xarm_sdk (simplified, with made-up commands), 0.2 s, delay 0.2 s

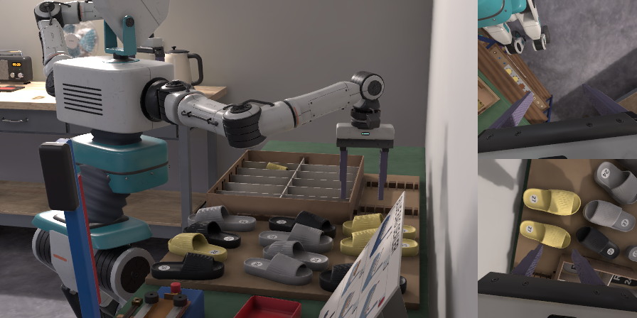R 217 -686 111, 0 2 -100, -58 82 1, 75. L 393 272 250, 0 0 -100, 0 100 0, 128. Base. Camera -1180 -1549 626, 72 65 -26, 66 -75 -1
right.set_servo_cartesian([217.5, -686.2, 111.1, 179.3, 0.8, -144.8])
right.set_gripper_position(501)
left.set_servo_cartesian([393.1, 272.1, 250.2, -180.0, 0.1, -179.9])
left.set_gripper_position(850)
base.move(0.0, 0.0, 0.0)

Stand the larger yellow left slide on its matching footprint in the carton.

right.set_servo_cartesian([207.7, -708.6, 97.3, 180.1, 0.0, -153.8])
left.set_servo_cartesian([393.2, 272.2, 250.3, -180.0, 0.1, -179.9])
base.move(-0.1, 0.0, 0.0)
